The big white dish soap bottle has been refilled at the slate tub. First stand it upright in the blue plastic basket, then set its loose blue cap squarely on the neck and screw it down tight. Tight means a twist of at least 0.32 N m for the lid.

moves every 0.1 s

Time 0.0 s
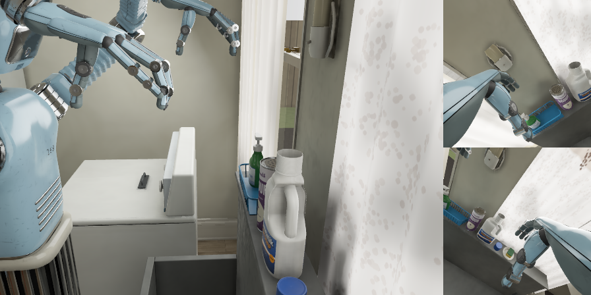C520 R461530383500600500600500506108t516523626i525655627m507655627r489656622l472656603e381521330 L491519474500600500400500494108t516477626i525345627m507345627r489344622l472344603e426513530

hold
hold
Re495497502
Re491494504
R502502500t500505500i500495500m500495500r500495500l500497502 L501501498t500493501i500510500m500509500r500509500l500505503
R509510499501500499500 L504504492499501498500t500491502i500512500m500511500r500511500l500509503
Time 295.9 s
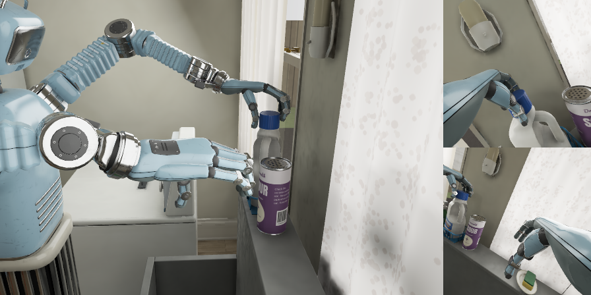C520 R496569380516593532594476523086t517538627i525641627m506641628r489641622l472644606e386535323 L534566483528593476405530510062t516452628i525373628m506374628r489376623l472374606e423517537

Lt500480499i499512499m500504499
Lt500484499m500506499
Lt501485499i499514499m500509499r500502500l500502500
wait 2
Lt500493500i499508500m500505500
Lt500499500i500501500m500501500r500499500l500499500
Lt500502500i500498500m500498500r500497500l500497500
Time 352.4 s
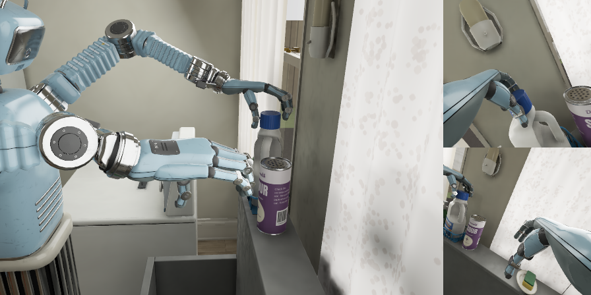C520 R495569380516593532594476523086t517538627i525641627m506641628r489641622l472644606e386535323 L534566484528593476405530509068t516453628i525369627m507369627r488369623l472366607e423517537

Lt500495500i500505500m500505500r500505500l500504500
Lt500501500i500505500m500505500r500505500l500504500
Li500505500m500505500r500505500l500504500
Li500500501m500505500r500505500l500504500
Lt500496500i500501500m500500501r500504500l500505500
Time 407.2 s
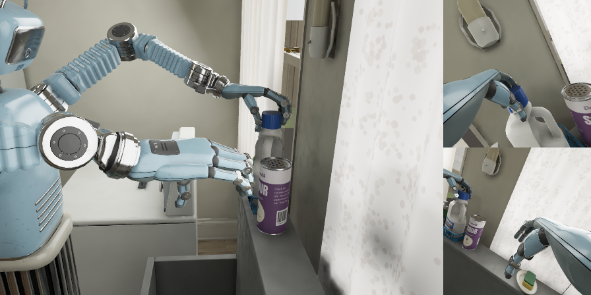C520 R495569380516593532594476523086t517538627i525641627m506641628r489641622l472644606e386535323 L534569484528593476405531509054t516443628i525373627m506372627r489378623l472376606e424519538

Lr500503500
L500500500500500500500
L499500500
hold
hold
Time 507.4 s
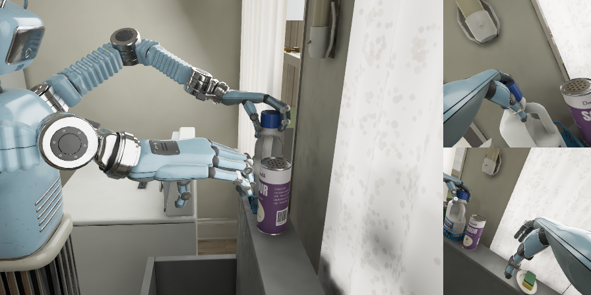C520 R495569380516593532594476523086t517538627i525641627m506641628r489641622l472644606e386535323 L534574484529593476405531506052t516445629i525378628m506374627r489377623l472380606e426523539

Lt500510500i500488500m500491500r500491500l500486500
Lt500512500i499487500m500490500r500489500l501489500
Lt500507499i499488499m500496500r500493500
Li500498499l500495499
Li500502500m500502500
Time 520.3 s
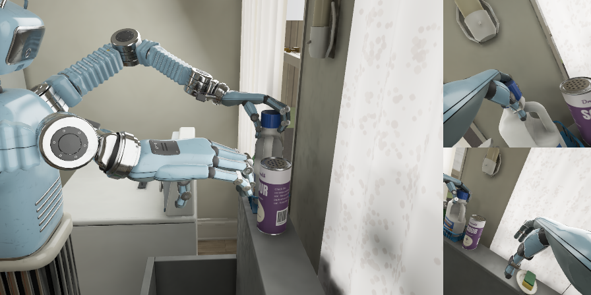C520 R496569380516593532594476523086t517538627i525641627m506641628r489641622l472644606e386535323 L534574483529593477405531507048t516443628i525381627m506375627r488376622l472380606e426524539

Lt500488499i499508499m500507499r501503500
Lt500495500i500503500m500503500r500501500
Lt500501500i500499500m500499500r500499500l500499500
Lt500503500i500497500m500497500r500497500l500497500
Lt500504500i500495500m500495500r500495500l500494500
Lt500512500i500486500m500489500r500491500l500485500
Lt500512500i499485500m500492500
Lt500508500i499490500m500498500
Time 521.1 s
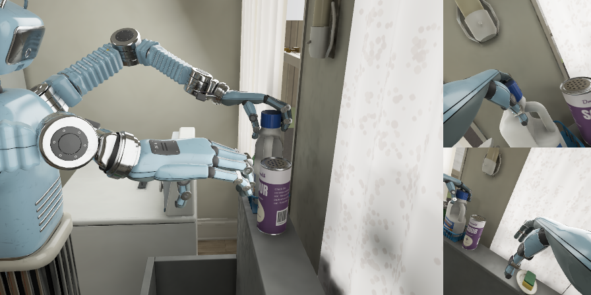C520 R495569380516593532594476523086t517538627i525641627m506641628r489641622l472644606e386535323 L534574484528593477405531507072t516454628i525367627m506364627r488367623l472366606e426523539

Lt500501500i500499500
Li500503500m500503500
hold
hold
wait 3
L500500499
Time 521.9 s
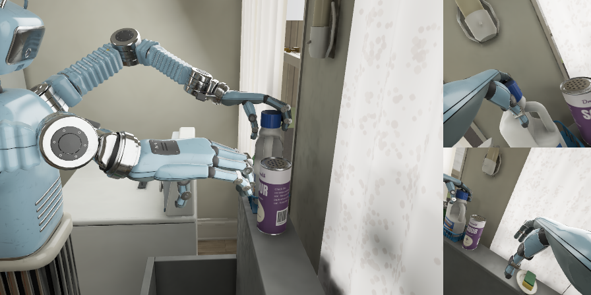C520 R495569380516593532594476523086t517538627i525641627m507641628r489641622l472644606e386535323 L534574484528593477405531507072t516455628i525367627m506367627r488366622l472364606e426523539

hold
L500500499
hold
hold
Lt500496500i500505500m500505500r501505500l501505500
hold
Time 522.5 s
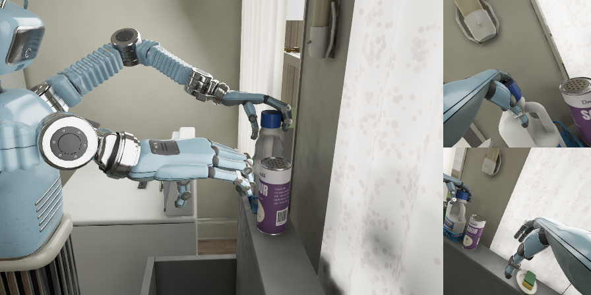C520 R495569380516593532594476523086t517538627i525641627m506641628r489641622l472644606e386535323 L534574483528593477405531507070t516455628i524368627m506368627r488367622l472365606e426523539

Lt500496500i500505500m500505500r500505500l500505500
Lt500496500i500505500m500505500r500505500l500505500
Lt500496500i500505500m500505500r500505500l500505500
Lt500496500i500505500m500505500r500505500l500505500
Lt500496500i500505500m500499500r500505500l500505500
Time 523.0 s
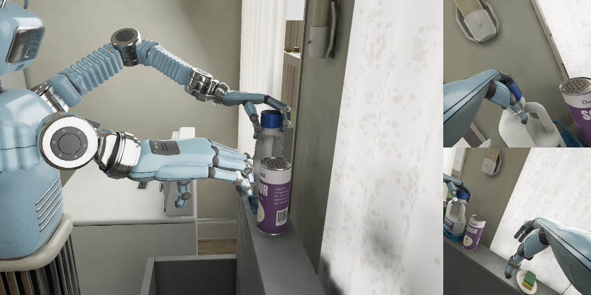C520 R496569380516593532594476523086t517538627i525641627m507641628r489641622l472644606e386535323 L534574483528593477405531507056t517448628i524376627m506375627r489375622l473374606e426523539

Lt500496500i500505500r500505500l500505500
Lt499501500i500505500r500499500l500505500
Li501500500r500499500l500505500
Lt500495500i500503500m500502500r500501500l500501500
Lt500487500i499507500m500505500l500499500
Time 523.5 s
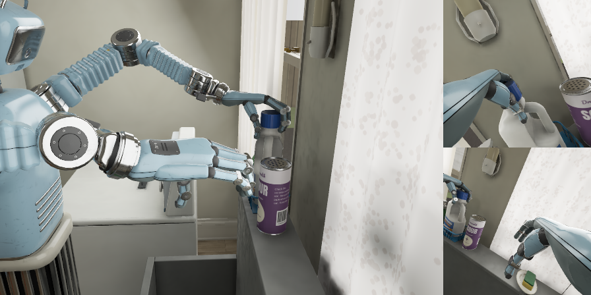C520 R496569380516593532594476523086t517538627i525641627m507641628r489641622l472644606e386535323 L534574483528593477405531507052t516446628i525380627m506374627r489376622l472380606e426523539

Lt501482499i499511499m500507499r500503500
Li499511499r500504500
L499500501500499500500t501485498i499512499m500507499l500501500
Lm500508499
hold
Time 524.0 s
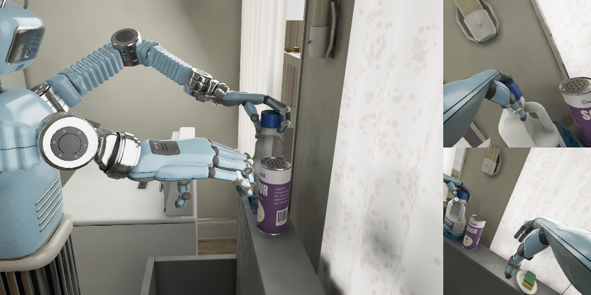C520 R496569380516593532594476523086t517538627i525641627m506641628r489641622l472644606e386535323 L534574483529593477405531506048t516443628i525382627m506375627r488376622l472380606e426524539

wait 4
L499500502
hold
hold
Lt500488499i499509499m500506499r500503500
Lt500496500i500503500m500502500r500501500
Lt500501500i500499500m500499500r500499500l500499500
Lt500503500i500497500m500497500r500497500l500497500
Lt500505500i500496500m500495500r500495500l500494500
Lt500512500i500485500m500488500r500491500l500485500
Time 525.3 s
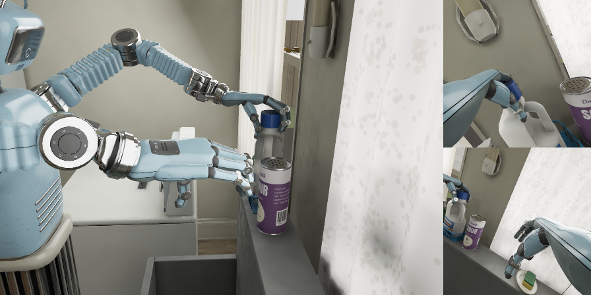C520 R495569380516593532594476523086t517538627i525641627m506641628r489641622l472644606e386535323 L534574484529593477405531506054t516446628i525379627m506372627r488373622l472377606e426524539

Lt500513500i499484500m500492500
Lt500507500m500498500r500496500
Lt500501500i500498500m500503500l500497500
Li500503500
L500500500
Li500502500
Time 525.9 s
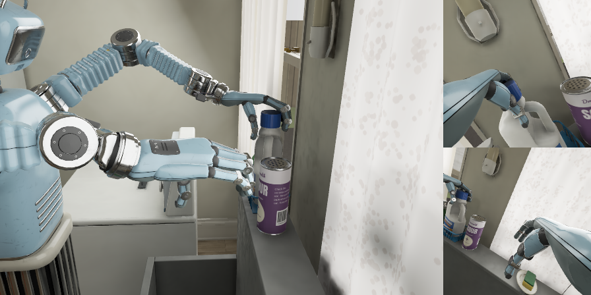C520 R495569380516593532594476523086t517538627i525641627m506641628r489641622l472644606e386535323 L534574484529593477405531506073t516456628i525366627m506366628r488366622l472363606e426524539

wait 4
L500500499
hold
hold
L499499500
hold
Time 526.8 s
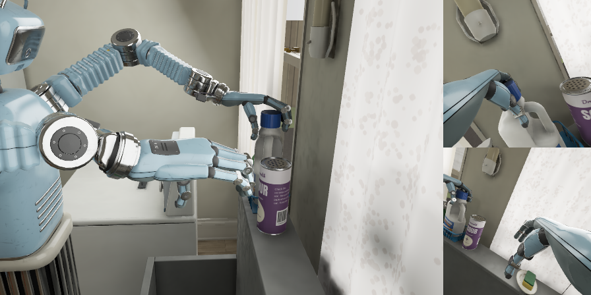C520 R495569380516593532594476523086t517538627i525641627m506641628r489641622l472644606e386535323 L534574483529593477405531506073t516456628i525367627m506366628r488366622l472363606e426524539

Lt500496500i500505500m500505500r500505500l500505500
hold
Lt500495500i500505500m500505500r500505500l500505500
Lt500495500i500505500m500505500r500505500l500504500
Lt500495500i500505500m500505500r500505500l500505500
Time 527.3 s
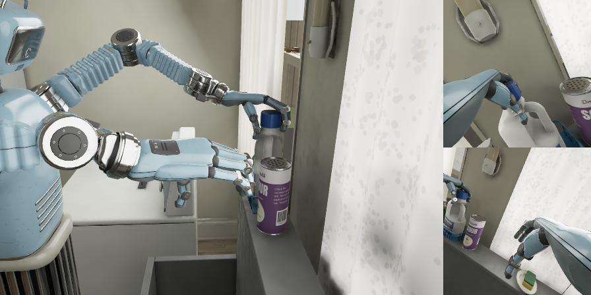C520 R495569380516593532594476523086t517538627i525641627m506641628r489641622l472644606e386535323 L534574483529593477405531506059t516449628i525374627m506373628r488373622l472370606e426524539

Lt500495500i500505500m500505500r500505500l500505500
Lt500495500i500505500m500499500r500505500l500505500
Lt499500500i500505500m500499500r500501500l500505500
L499500500i500505500l500505500
Lt500502500i500505500l500505500
Lt500494500i500502500m500502500l500501500
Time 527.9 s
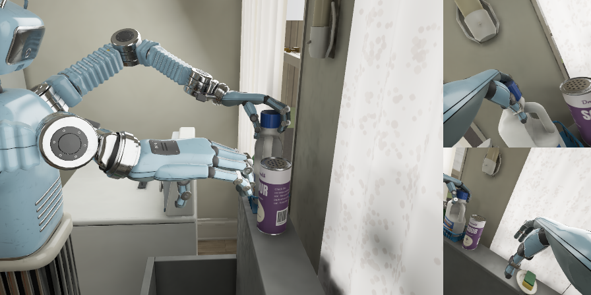C520 R496569380516593532594476523086t517538627i525641627m506641628r489641622l472644606e386535323 L534574483529593477405531506053t516447628i525381627m506374628r488375622l472380606e426524539

Lt501487500i500505500m500504500r500502500
Lt501481499i499509499m500506499r500503500
Lt501484499i499510499m500506499r500504500
Lt500485498i499511499m500508499l501501500
Lt500485498
hold
